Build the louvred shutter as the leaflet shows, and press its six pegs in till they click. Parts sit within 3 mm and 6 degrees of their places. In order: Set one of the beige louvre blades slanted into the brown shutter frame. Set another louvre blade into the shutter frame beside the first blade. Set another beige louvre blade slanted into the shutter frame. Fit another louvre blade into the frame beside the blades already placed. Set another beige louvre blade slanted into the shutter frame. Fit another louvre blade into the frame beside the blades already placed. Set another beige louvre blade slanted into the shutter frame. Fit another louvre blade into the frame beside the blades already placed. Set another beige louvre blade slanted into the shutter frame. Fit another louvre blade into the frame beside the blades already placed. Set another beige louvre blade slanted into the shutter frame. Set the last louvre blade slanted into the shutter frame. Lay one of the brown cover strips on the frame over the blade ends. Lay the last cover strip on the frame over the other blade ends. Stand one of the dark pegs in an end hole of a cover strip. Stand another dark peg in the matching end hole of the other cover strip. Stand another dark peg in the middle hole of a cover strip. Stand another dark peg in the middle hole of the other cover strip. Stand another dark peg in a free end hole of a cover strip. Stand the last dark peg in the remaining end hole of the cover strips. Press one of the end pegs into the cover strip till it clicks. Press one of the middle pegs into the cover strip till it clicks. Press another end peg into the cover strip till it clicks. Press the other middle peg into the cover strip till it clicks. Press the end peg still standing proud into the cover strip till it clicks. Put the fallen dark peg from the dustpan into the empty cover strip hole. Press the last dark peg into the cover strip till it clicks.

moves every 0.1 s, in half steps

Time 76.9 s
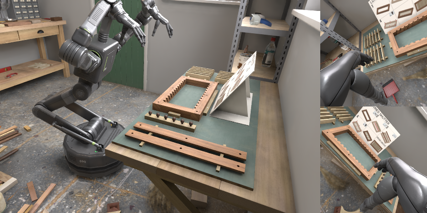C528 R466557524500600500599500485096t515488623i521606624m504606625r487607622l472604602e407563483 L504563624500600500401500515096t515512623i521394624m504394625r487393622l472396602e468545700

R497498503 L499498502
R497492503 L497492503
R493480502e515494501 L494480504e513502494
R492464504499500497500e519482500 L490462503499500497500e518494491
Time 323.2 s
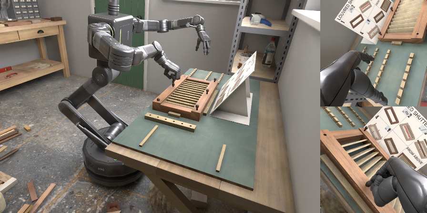C528 R524614545509599505600491497000t521544580i518545624m506543574r490540566l478539559e461562471 L577591645500600500455500589096t515512623i524394624m506394625r490460566l478461560e505560706

R498526495
R496528494i499504501
R496530494i499505502
R494528494i499504502
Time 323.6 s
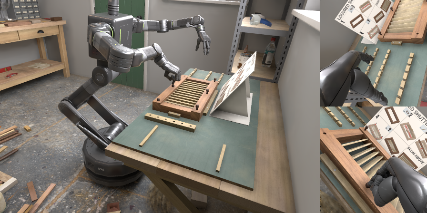C528 R524616545510599505599490498000t521544580i518543622m506543574r490540566l478539559e461563471 L577591645500600500455500589096t515512623i524394624m506394625r490460566l478461560e505560706

R492530493
R492534493i498508503
R494536494i498510503
R494538494i498511504
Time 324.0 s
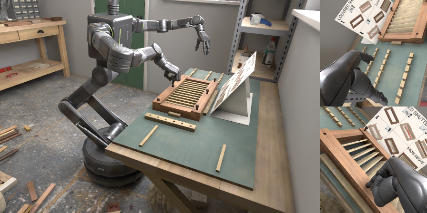C528 R524616545511599506599489498000t521543580i518542622m506543574r490540566l478539559e460564471 L577591645500600499455500589096t515512623i524394624m506394625r490460566l478461560e505560706

Ri498512504
Ri498513504
Ri498512504
Ri498513504
R492526493i497514504
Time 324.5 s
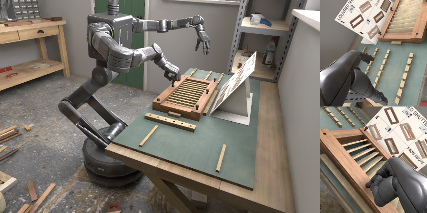C528 R524616545511599506599489498000t521544580i518542622m506543574r490540566l478539559e460564471 L577591645500600499455500589096t515512623i524394624m506394625r490460566l478461560e505560706

R492502493
R506480496i497515504
R525458502
R547454518i500501500
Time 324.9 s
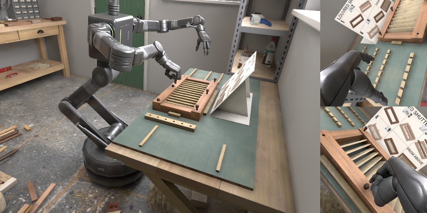C528 R525614545508600505600492497000t521544580i516553626m506543574r490540566l478539559e462561471 L578591645499600500455500589096t515512623i524394624m506394625r490460566l478461560e505560706

R573472534500498500500i501495499
R592490540i501495499
R599496543501498498500i500498499
R600496541501498498500
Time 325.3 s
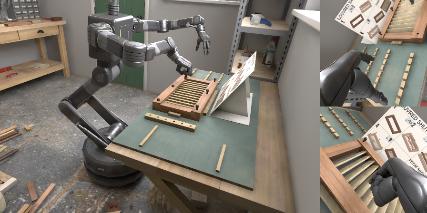C528 R544609553508600505600492499000t521544580i517548624m506543574r490540566l478539559e475560481 L578591645500600500455500589096t515512623i524394624m506394625r490460566l478461560e505560706

R600496541499496497500
R600496541
R600496541501498498500i500502501
R600496541
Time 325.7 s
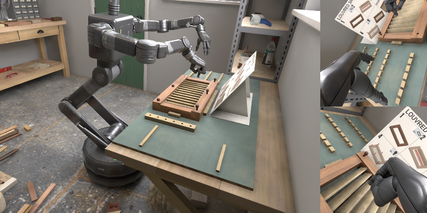C528 R562609561508600505600492501000t521544580i518546624m506543574r490540566l478539559e487559496 L578591645500600500455500589096t515512623i524394624m506394625r490460566l478461560e505560706

R600498541501498498500
R598498540
R594500539501498498500
R574506530
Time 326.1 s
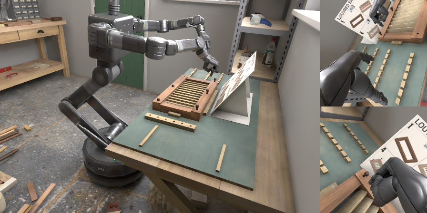C528 R586609570507600505600493502000t521544580i518548625m506543574r490540566l478539559e497559516 L578591645500600500455500589096t515512623i524394624m506394625r490460566l478461560e505560706

R541520516
R514528503
R501528496
R498526495
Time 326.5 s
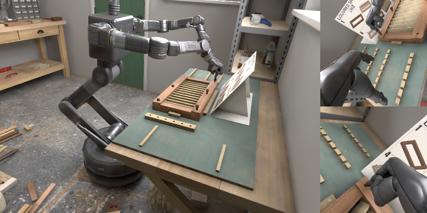C528 R591613573508600506600492502000t521544580i518547624m506543574r490540566l478539559e498562523 L578591645500600500455500589096t515512623i524394624m506394625r490460566l478461560e505560706

R497528497
R498530495i499501500
R496532492i499503501
R496528492i499503501
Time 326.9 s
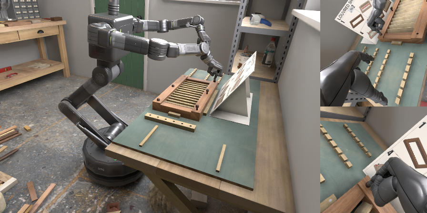C528 R592616573509599506600491503000t521544580i518545623m506543574r490540566l478539559e498564524 L577591645500600500455500589096t515512623i524394624m506394625r490460566l478461560e505560706

R494530492497500501500i499503501
R494534492i499504501
R494538492i499506502
R494540492i499506502
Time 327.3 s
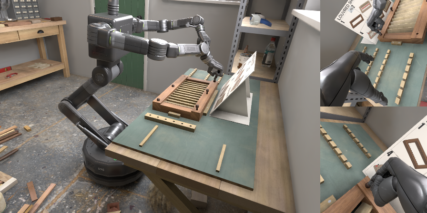C528 R592616573511599506599489503000t521544580i518543623m506543574r490540566l478539559e498564524 L577591645500600500455500589096t515512623i524394624m506394625r490460566l478461560e505560706

R493544491i499505502
R493546491i499506502
Ri498507502
Ri498509503
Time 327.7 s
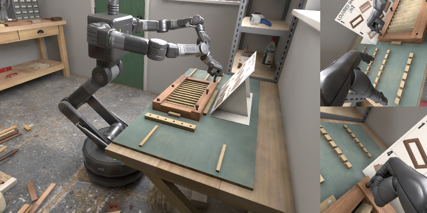C528 R592616573511599506599489503000t521543580i518543623m506543574r490540566l478539559e498564524 L577591645500600500455500589096t515512623i524394624m506394625r490460566l478461560e505560706

hold
hold
R493522491i498511503
R491498489i497512504
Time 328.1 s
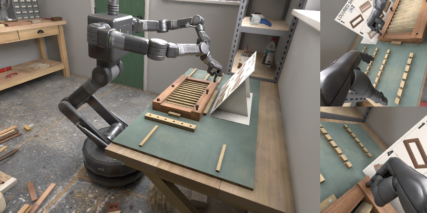C528 R591616573510599506599490503000t521544580i517546624m506543574r490540566l478539559e498564523 L577591645500600500455500589096t515512623i524394624m506394625r490460566l478461560e505560706

R491472478i498511503
R488452462499502502500i498510503
R470456439500504500500i500498499
R454476412500506500500i501494499
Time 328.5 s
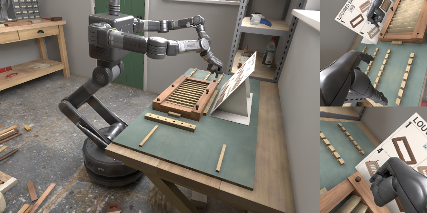C528 R588609564509599505600491501000t521544580i517552626m506543574r490540566l478539559e497560515 L578591645500600500455500589096t515512623i524394624m506394625r490460566l478461560e505560706

R449494396500508500500i501493498
R453498393500508500500
R454498395500508500500
R453498397501508503500
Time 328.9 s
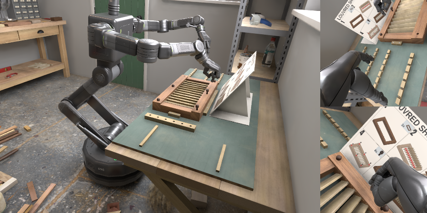C528 R578609542510599505599491495000t521544580i517548625m506543574r490540566l478539559e487559495 L578591645500600500455500589096t515512623i524394624m506394625r490460566l478461560e505560706

R453496399501508503500
R455498404500506500500
R467512431500504500500
R480526461
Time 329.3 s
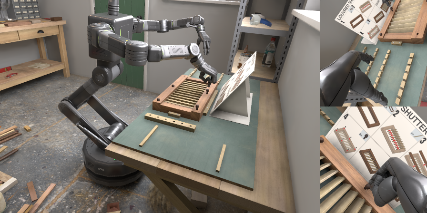C528 R570610525509599505599491491000t521544580i517548625m506543574r490540566l478539559e476559482 L577591645500600500455500589096t515512623i524394624m506394625r490460566l478461560e505560706

R492532487
R498528495
R497528497i500499500
R497530497
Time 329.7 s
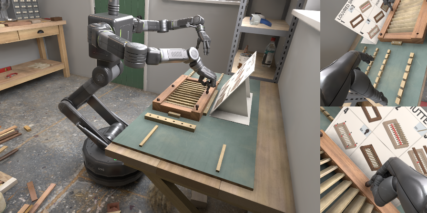C528 R570614524510599505599491491000t521544580i517546624m506543574r490540566l478539559e475561481 L578591645500600500455500589096t515512623i524394624m506394625r490460566l478461560e505560706

R497532497i500501500
R495536496
R495538496i500502501
R495532496i499505502
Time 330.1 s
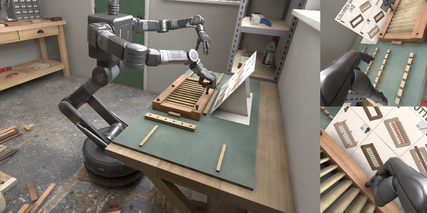C528 R571616524511599505599490491000t521544580i518544623m506543574r490540566l478539559e475562481 L577591645500600500455500589096t515512623i524394624m506394625r490460566l478461560e505560706

R493534495
R493538495i499504501
R493542495i499505502
R493546495i499504501
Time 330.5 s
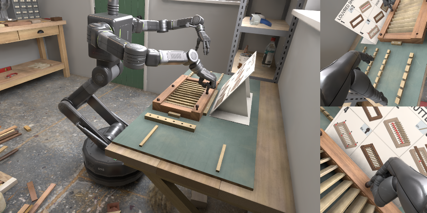C528 R571616524512599506599489491000t521543580i518544623m506543574r490540566l478539559e475563481 L577591645500600499455500589096t515512623i524394624m506394625r490460566l478461560e505560706

Ri498508503
Ri498509503
Ri498510503
Ri499507502
Ri498508503
R493532495
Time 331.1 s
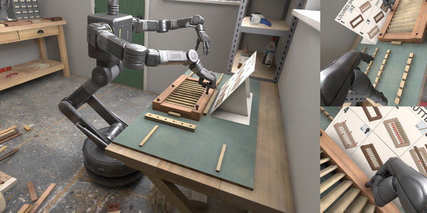C528 R571616524512599506599489491000t521543580i518544623m506543574r490540566l478539559e475563481 L577591645500600499455500589096t515512623i524394624m506394625r490460566l478461560e505560706

R493510495
R491486489498502506500i498509503
R489460477i499506502
R480450455498504499500
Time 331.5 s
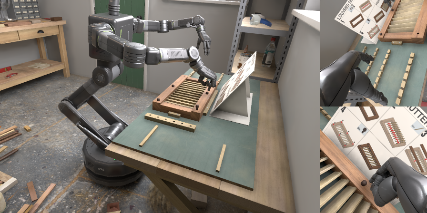C528 R569612521509599505599491490000t521544580i516553626m506543574r490540566l478539559e473561480 L578592645499600500455500589096t515512623i524394624m506394625r490460566l478461560e505560706

R462468426498506499500i501496499
R453488403500508500500i501495499
R452496394502508501500
R454498395502508501500
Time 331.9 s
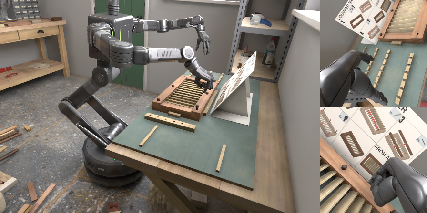C528 R560609502509599504598491484000t521544580i517548625m506543574r490540566l478539559e462558471 L578591645500600500455500589096t515512623i524394624m506394625r490460566l478461560e505560706

R454498395500510500500
R453496397500510500500
R453496397500508500500
R461506417500506500500
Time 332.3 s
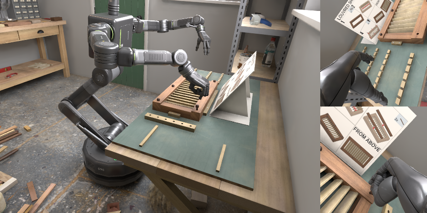C528 R551609480510599504597491478000t521544580i517548625m506543574r490540566l478539559e448558464 L578591645500600500455500589096t515512623i524394624m506394625r490460566l478461560e505560706

R476520447
R489530477500502500500
R496530492
R498524499i500499500
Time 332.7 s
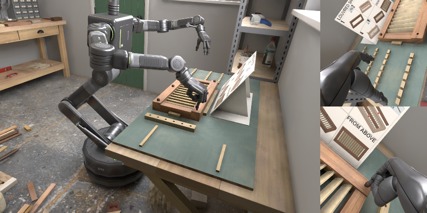C528 R549614475510599504597491477000t521544580i517547624m506543574r490540566l478539559e444559463 L578591645500600500455500589096t515512623i524394624m506394625r490460566l478461560e505560706

R496526501i500499500
R496526501i499500500
R496530499
R494530498
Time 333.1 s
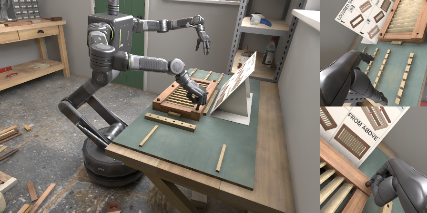C528 R550617475511599504597490477000t521544580i517548625m506543574r490540566l478539559e444560463 L578591645500600500455500589096t515512623i524394624m506394625r490460566l478461560e505560706

R494528498i500499500
R492530499
R492532499
R492536499i500501500
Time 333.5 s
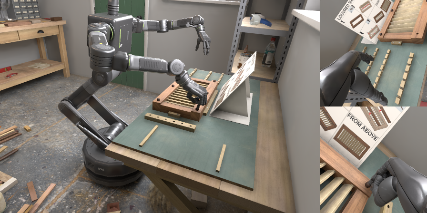C528 R550617475513599503597489477000t521544580i517547624m506543574r490540566l478539559e444561463 L577591645500600499455500589096t515512623i524394624m506394625r490460566l478461560e505560706

R492540499
R490542499i499500500
R490542499499500508500i500501500
Ri500500501
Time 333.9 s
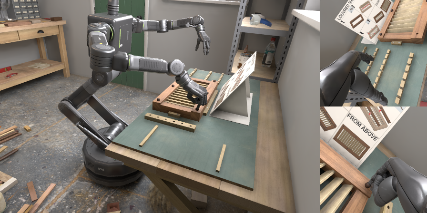C528 R550617475513599503597488477000t521544580i518546624m506543574r490540566l478539559e444561463 L577591645500600499455500589096t515512623i524394624m506394625r490460566l478461560e505560706

hold
hold
R487518500i499504501e498496499 L481504519502494501500t500495501i500509501m500506500
R487494500i499503501e501484498 L460512543502486501500t500489501i500514501m500511500
